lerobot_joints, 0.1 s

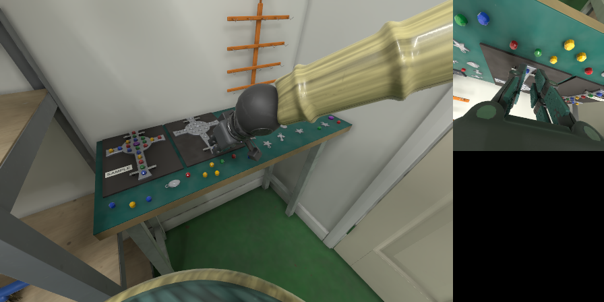R joints 144 11 70 128 89 28 -115, 456 269 58, 30 59 -75, -90 45 0, 20. Torso joints 260. Camera 123 43 369, 66 39 -64, 51 -86 0
{"j1.pos": 143.8, "j2.pos": 10.9, "j3.pos": 69.5, "j4.pos": 127.7, "j5.pos": 89.1, "j6.pos": 27.9, "j7.pos": -115.4, "grip.pos": 17, "t1.pos": 260.2}

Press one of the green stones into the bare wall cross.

{"j1.pos": 143.0, "j2.pos": 12.8, "j3.pos": 69.2, "j4.pos": 129.9, "j5.pos": 88.3, "j6.pos": 26.4, "j7.pos": -118.1, "grip.pos": 17, "t1.pos": 260.2}
